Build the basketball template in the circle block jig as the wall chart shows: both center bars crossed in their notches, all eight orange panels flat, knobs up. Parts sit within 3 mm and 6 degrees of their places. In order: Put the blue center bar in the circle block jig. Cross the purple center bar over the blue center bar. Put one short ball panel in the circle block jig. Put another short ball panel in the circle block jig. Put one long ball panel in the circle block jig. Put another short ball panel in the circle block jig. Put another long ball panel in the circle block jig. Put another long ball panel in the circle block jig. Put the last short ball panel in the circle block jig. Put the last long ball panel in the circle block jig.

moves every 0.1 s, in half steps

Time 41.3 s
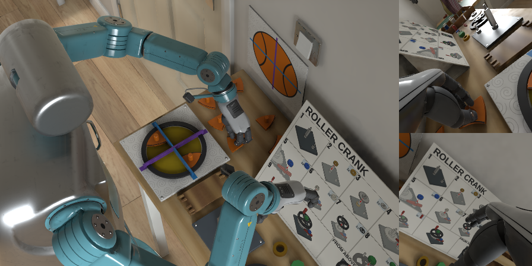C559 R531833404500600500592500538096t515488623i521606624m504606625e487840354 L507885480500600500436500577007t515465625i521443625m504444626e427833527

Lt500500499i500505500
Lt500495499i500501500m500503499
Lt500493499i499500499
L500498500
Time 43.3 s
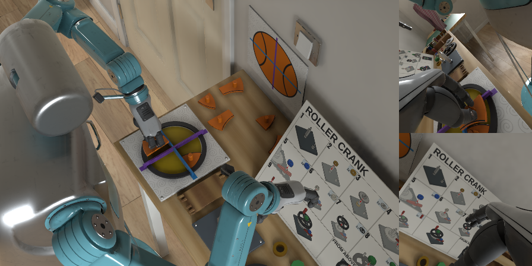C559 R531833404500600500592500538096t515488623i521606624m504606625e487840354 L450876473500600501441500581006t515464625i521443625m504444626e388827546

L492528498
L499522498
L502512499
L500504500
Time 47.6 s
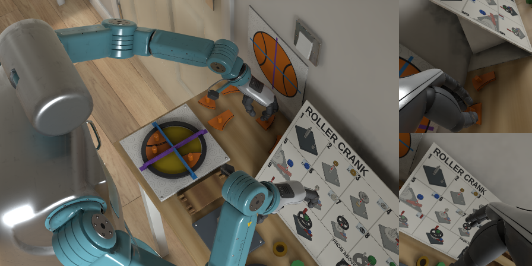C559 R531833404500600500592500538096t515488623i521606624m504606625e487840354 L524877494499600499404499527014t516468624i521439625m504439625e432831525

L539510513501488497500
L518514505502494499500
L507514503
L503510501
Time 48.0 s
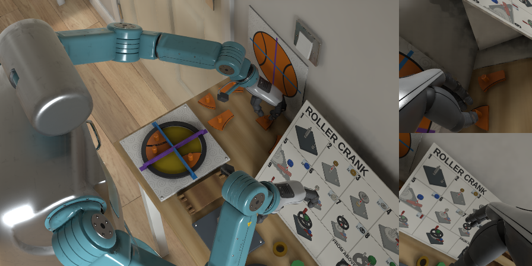C559 R531833404500600500592500538096t515488623i521606624m504606625e487840354 L528880496499600500403499523014t516468624i521439625m504439625e435831521

hold
hold
hold
L498512501
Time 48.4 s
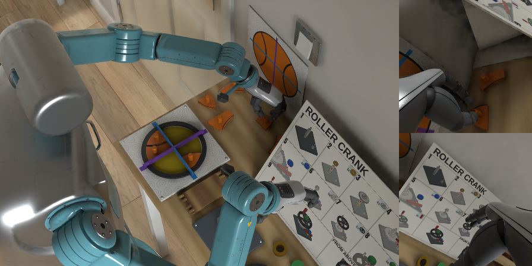C559 R531833404500600500592500538096t515488623i521606624m504606625e487840354 L528880496500600500403500523014t516468624i521439625m504439625e435831521

L498522501
L499526498
L500522500
L500514500
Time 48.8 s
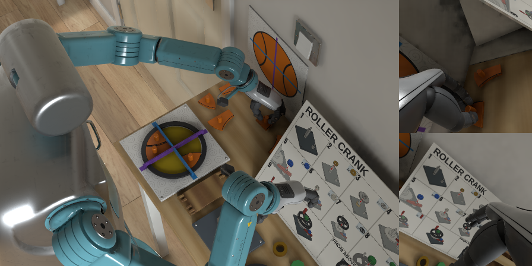C559 R531833404500600500592500538096t515488623i521606624m504606625e487840354 L528885496500600500403499523014t516468624i521439625m504439625e435833520

hold
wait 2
Lt499496500i500504500m500505500
hold
Li500505500m500505500
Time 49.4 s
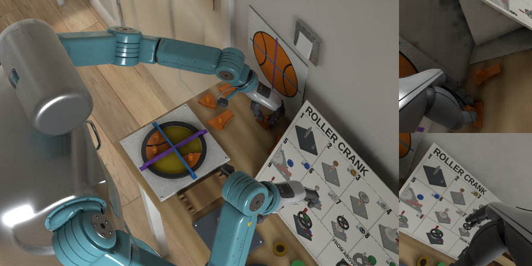C559 R531833404500600500592500538096t515488623i521606624m504606625e487840354 L528885496500600500403500523009t515465624i521442625m504442625e435833520

Li500505500m500506500
Lt500501500i500503500m501500500
Lt501497499i500501499m501501499
L500492500
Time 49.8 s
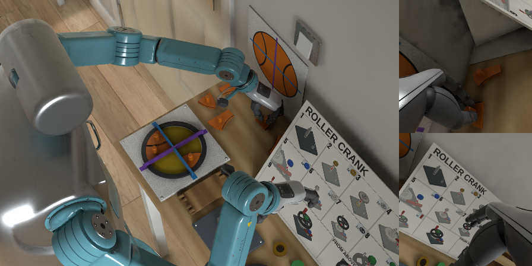C559 R531833404500600500592500538096t515488623i521606624m504606625e487840354 L528885496500600500403500523007t515466624i521444626m504444626e435833520

L500480500t501494499i500501499m500502499
L498464501t500495499e499484517
L494452499
L480454499t500497499
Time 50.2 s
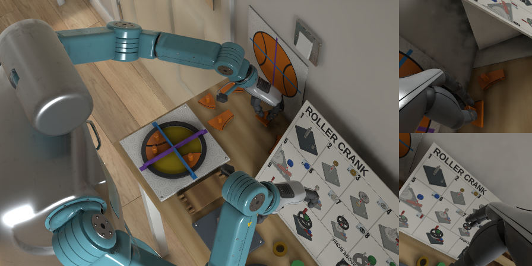C559 R531833404500600500592500538096t515488623i521606624m504606625e487840354 L527879496500600500403500523006t516464624i522443625m504444626e435830522

L458466494500502500500
L431482493
L408492491498504501500
L392498489
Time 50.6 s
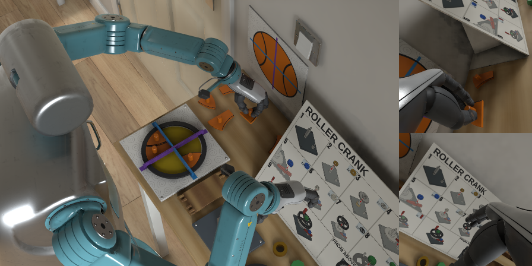C559 R531833404500600500592500538096t515488623i521606624m504606625e487840354 L514874494500600500403500525006t516465624i522443625m504444626e425832530

L380500488501504502500
L370502484501504502500
L370502484499506503500
L376502485
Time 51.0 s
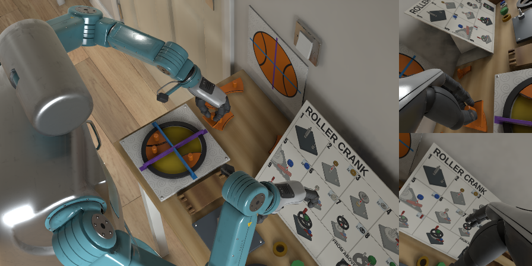C559 R531833404500600500592500538096t515488623i521606624m504606625e487840354 L488873491500600501404500528006t516465624i522443625m504444626e405834539

L383502486499504503500
L399504487e425476528
L418508491498504501500
L443516494
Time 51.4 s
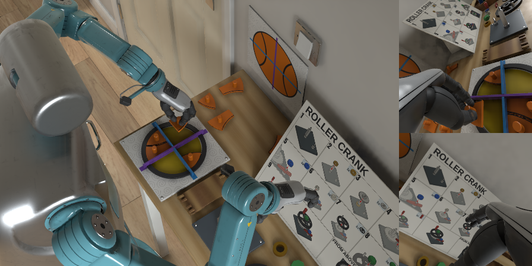C559 R531833404500600500592500538096t515488623i521606624m504606625e487840354 L467874489500600501405500530006t516465624i522443625m504444626e389829545

L469526496
L487530499
L497526499501500502500
L499516498
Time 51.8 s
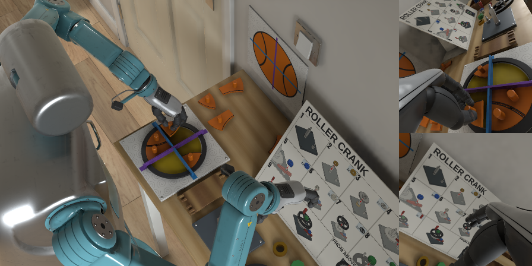C559 R531833404500600500592500538096t515488623i521606624m504606625e487840354 L462879488499600500405499531006t516465624i522443625m504444626e385830544

L500508500
hold
hold
hold
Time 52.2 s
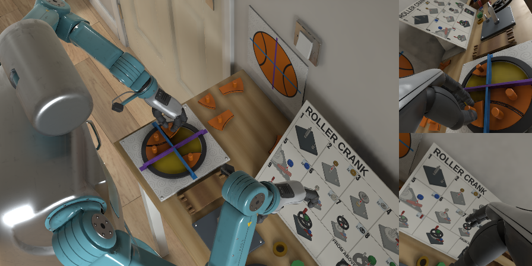C559 R531833404500600500592500538096t515488623i521606624m504606625e487840354 L462881488499600501405499531006t516465624i522443625m504444626e385830544

L499502496502506499500
L499506491503510498500
L498510494503508498500
L496510498
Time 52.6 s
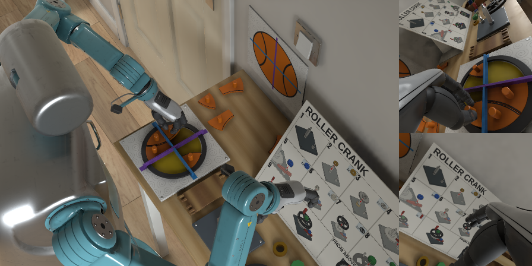C559 R531833404500600500592500538096t515488623i521606624m504606625e487840354 L462882487501600503406500535006t516465624i522443625m504444626e385831544

L496510501
L495508503
hold
L499502503
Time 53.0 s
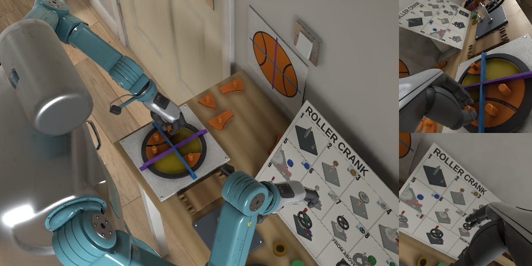C559 R531833404500600500592500538096t515488623i521606624m504606625e487840354 L461883488501600502406500535006t516465624i522443625m504444626e384831544

Lt499496499
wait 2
L500498500t500498500i500501500m500501500
Lt501500500i500501500m500501500
Lt500501500i500499500m500499500
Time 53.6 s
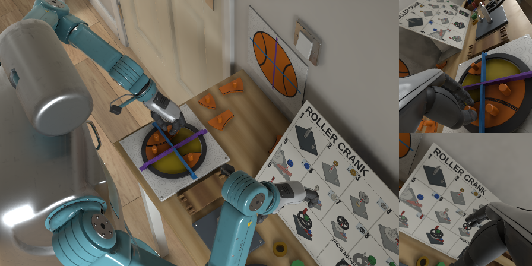C559 R531833404500600500592500538096t515488623i521606624m504606625e487840354 L461883488501600502406500535007t515465624i522443625m504443626e384830544

L500498500t500502500i500498500m500498500
L500492500t500502500i500497500m500497500
L500484500t500503500i500497500m500497500
L504478502t500501500m500496500
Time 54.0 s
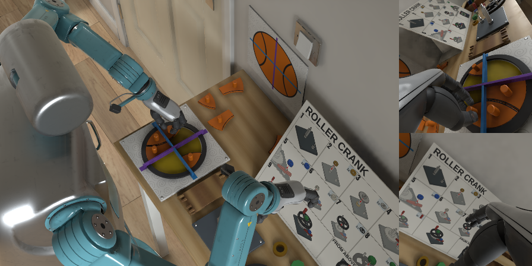C559 R531833404500600500592500538096t515488623i521606624m504606625e487840354 L461881488501600502406500535012t516467624i522440625m504441626e384830544

L510474508
L530478524499496498500i500499500
L550486544498494501500
L574494562498490501500m500500499
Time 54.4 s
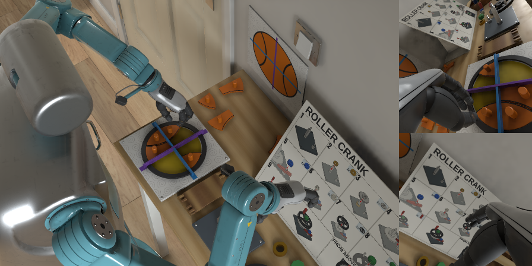C559 R531833404500600500592500538096t515488623i521606624m504606625e487840354 L467877493500600502406500533015t516468624i522439625m504438626e387828545

L589498574498488501500
L598500584499486498500
L603498588499486498500
L601498585500488500500
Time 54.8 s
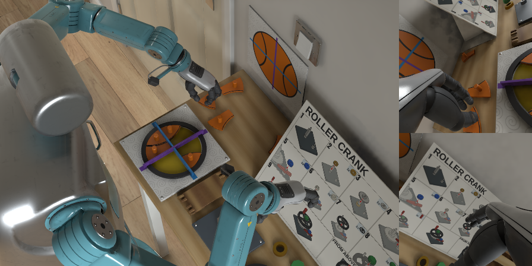C559 R531833404500600500592500538096t515488623i521606624m504606625e487840354 L487877510500600501403500524015t516468624i522439625m504438625e398828545

L595500579500488500500
L580502567500488500500
L562504555499490498500
L538510533
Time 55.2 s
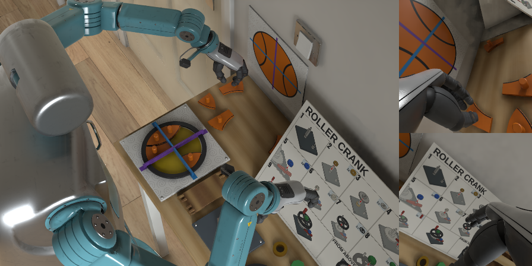C559 R531833404500600500592500538096t515488623i521606624m504606625e487840354 L504877524499600499401499517015t516468624i522439625m504438625e410828541

L517516515502498499500
L506514506
L501510502
L500506500
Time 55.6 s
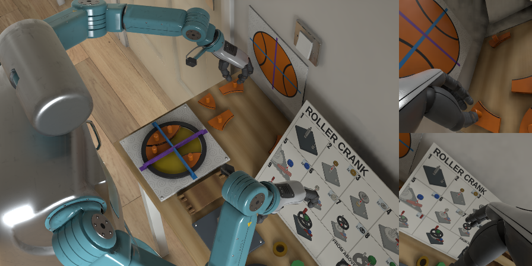C559 R531833404500600500592500538096t515488623i521606624m504606625e487840354 L507880526500600500401500516015t516468624i522439625m504438625e412828540

hold
hold
L499510498
L499520498
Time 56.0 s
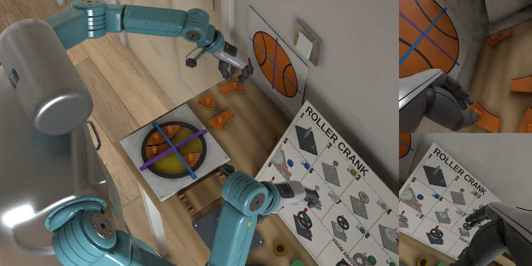C559 R531833404500600500592500538096t515488623i521606624m504606625e487840354 L507881526500600500401500516015t516468624i522439625m504438625e412829540

L500524500
L500522500
L500514500
L500506500
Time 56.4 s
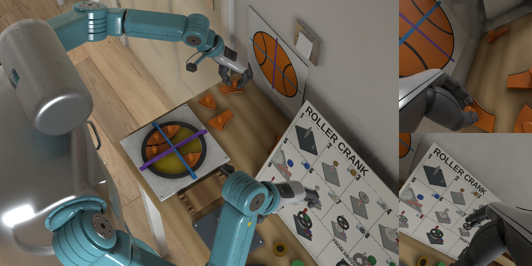C559 R531833404500600500592500538096t515488623i521606624m504606625e487840354 L507885526500600500401500516015t516468624i522439625m504438625e412830539

hold
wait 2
Lt500495500i499505500m500504500
hold
Lt500495500i500505500m500504500
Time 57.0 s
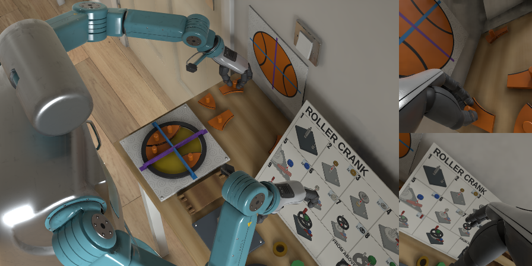C559 R531833404500600500592500538096t515488623i521606624m504606625e487840354 L507885526500600500401500516009t516465625i521442626m504441625e412830539

Lt499495500i500506500m500505500
Lt500498499i500502499m501500500
Lt500496498i500502498m500500499
L500494500i500501499
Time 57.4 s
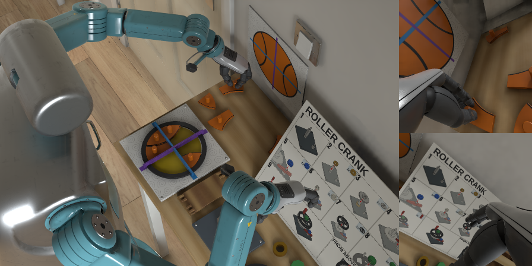C559 R531833404500600500592500538096t515488623i521606624m504606625e487840354 L507885526500600500401500516006t515464625i521444625m504441625e412830539

L500480500
L499462498e499482513
L497450495e497478517
L489454479e492484513
